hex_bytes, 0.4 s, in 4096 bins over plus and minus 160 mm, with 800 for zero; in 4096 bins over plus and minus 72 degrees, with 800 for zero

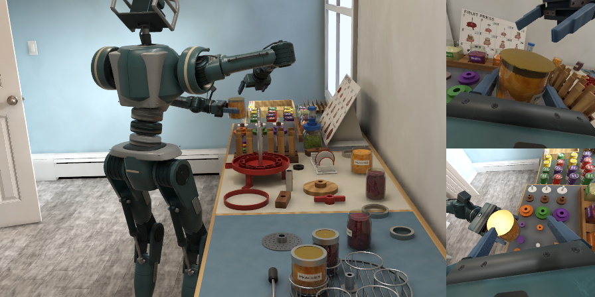R 107 441 2434, -26 62 74, 95 1 33, 104. L 46 531 2458, 97 10 -24, -24 0 -97, 81. Base. Camera 699, -1 28 96, 100 5 0

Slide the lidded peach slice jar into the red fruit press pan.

717A0E70F6066EB9D90E77DD86066C8008008005AA800800800
